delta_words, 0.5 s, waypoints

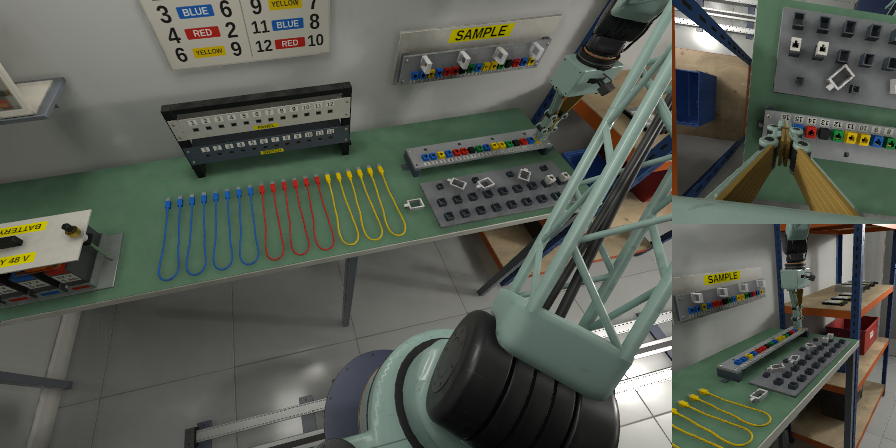R 673 657 782, 1 100 0, -98 1 -22, 0. Base. Camera 1579, 0 84 55, 100 0 0

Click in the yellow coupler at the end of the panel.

R left 1 up 1 tipleft 1 B500500500
